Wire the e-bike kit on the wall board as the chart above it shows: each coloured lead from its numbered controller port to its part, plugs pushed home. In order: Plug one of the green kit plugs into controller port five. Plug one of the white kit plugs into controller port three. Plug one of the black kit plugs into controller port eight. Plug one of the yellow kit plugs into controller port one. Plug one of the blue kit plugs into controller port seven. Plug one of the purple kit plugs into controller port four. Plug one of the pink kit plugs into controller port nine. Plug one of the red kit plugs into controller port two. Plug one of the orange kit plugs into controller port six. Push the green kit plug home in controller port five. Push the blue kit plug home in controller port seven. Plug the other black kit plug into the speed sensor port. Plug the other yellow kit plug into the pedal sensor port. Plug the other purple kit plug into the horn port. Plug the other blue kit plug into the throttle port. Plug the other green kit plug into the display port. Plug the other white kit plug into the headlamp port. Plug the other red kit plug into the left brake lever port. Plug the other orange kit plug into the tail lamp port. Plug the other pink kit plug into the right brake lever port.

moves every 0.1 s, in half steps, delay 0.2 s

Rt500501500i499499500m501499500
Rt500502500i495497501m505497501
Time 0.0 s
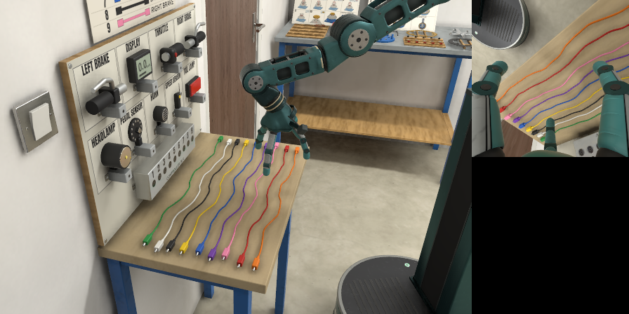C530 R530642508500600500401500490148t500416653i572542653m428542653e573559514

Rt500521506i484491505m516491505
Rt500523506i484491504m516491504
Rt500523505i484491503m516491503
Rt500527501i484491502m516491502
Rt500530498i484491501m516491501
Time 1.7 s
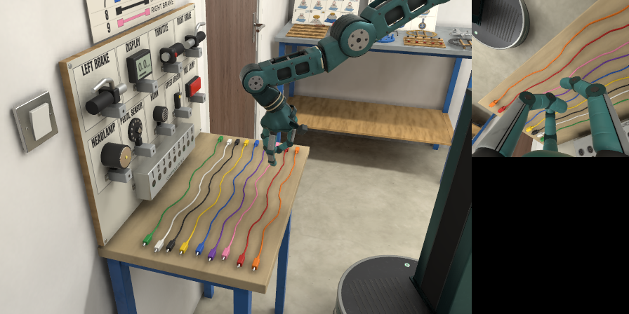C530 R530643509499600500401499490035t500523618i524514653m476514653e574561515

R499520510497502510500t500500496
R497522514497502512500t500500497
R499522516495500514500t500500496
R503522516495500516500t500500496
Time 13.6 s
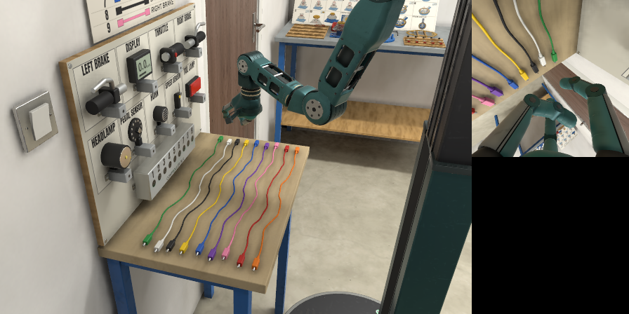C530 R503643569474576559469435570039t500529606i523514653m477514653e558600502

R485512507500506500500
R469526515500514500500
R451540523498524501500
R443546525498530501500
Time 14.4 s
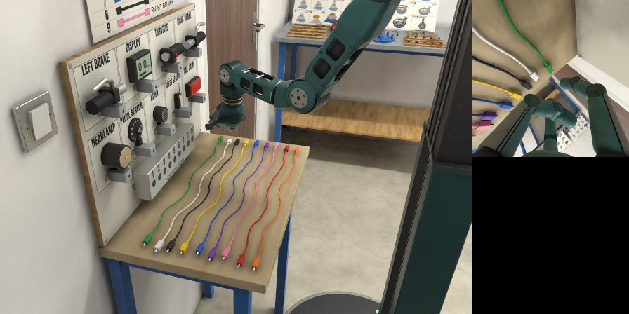C530 R491653576487576563485435575039t500529606i523514653m477514653e544592510

R489508506
hold
hold
hold
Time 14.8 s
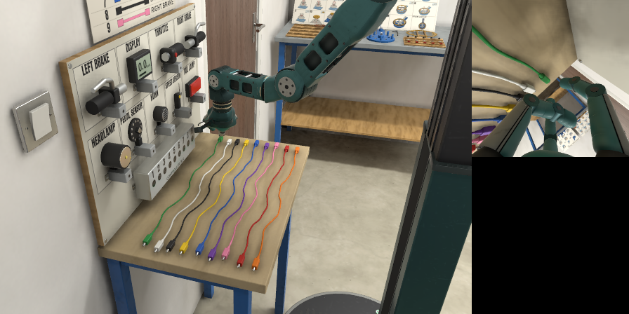C530 R487656577492577564490436576039t500529606i523514653m477514653e540589513

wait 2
R500512500
R499526503502500499500
R499534503
R498532501
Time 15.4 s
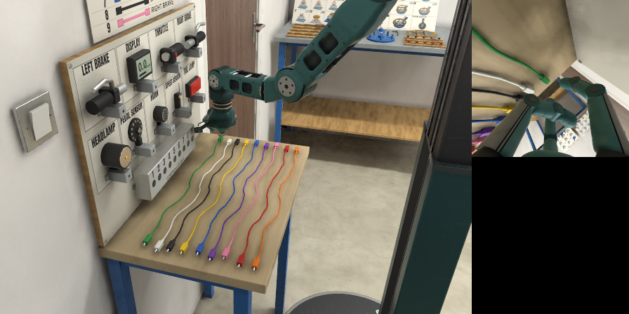C530 R487659578492577564490436576039t500529606i523514653m477514653e540588513

R500526500
R500520500
R500512500
R500506500
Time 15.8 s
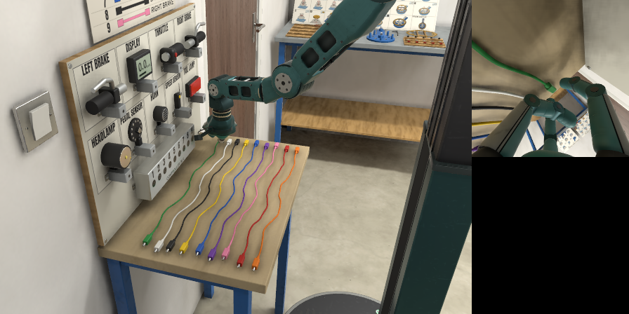C530 R487665578492576564490435576039t500530606i523514653m477514653e538587514

hold
hold
R500500500
hold
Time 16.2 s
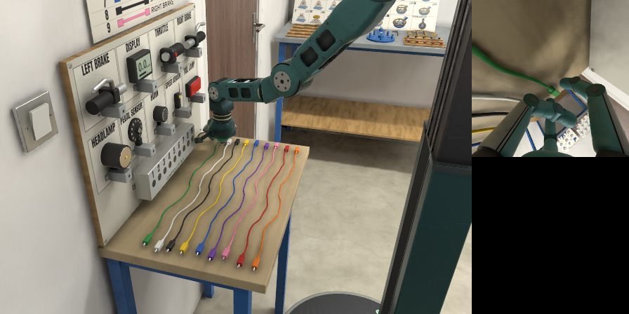C530 R487665578492576564490435576039t500529606i523514653m477514653e538586515

Ri492495499m508495499
Ri488493496m512493496
Ri486492493m514492493
Ri486492493m514492493
Ri487492492m513492492
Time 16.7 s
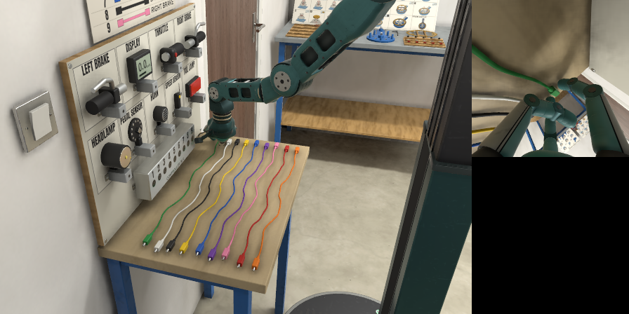C530 R487665578492576564490435576027t500530606i515509651m485509651e538586515

Ri487493492m513492492
Ri487493492
hold
hold
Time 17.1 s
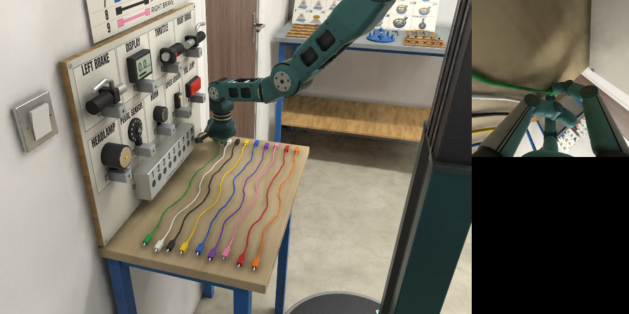C530 R487665578492576564490435576022t500529606i511506648m487508649e538586515

Rt500499498
hold
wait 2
R501474497
R501446491500498500500
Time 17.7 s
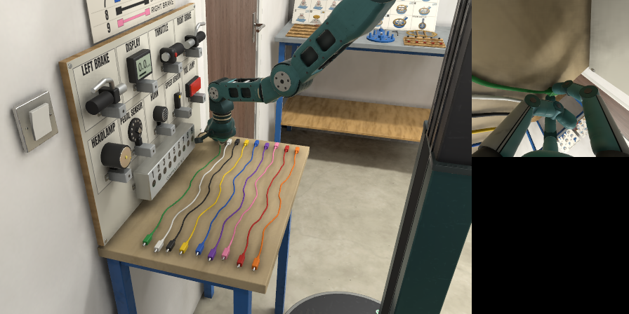C530 R487665578492576564490435576021t500528604i511506648m487508649e538586515

R502420480500490500500
R506406466500480500500
R509402457501470502500
R511410450503462501500
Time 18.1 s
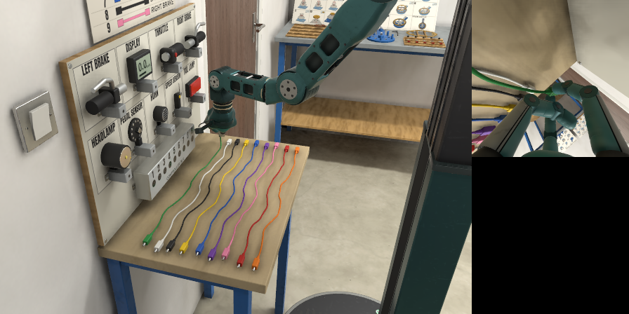C530 R488648573485576563483435574021t500528605i511506648m487508649e544592509

R507424445505462503500
R504436442508462506500
R498452437512464511500
R494464432515464512500
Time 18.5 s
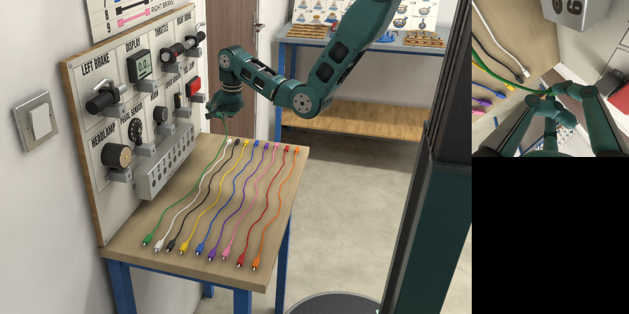C530 R488634563469574560468433567021t500528604i511506648m487508649e551598502

R489474423511462509500
R485482418509462508500
R481494411506462504500
R477502406504460501500
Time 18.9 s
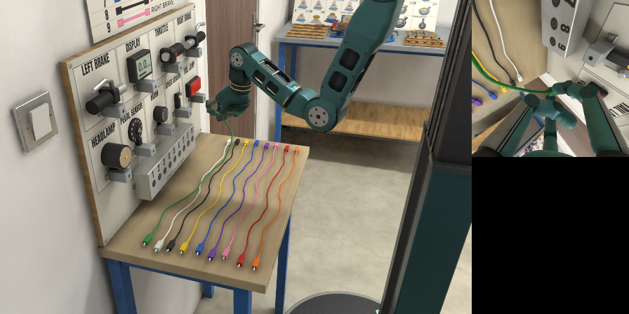C530 R486628548448566554458425551021t500528604i511506648m487508649e559602493

R473508401502458499500
R471514402499460498500
R470520403498460494500
R470528409497462491500
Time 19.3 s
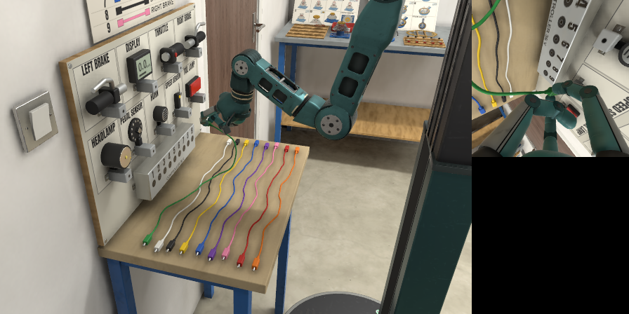C530 R480629528435565539445424536021t500528605i511506648m487508649e564604487

R471550432495468485500
R471570457493474479500
R468572485495484485500
R467562503
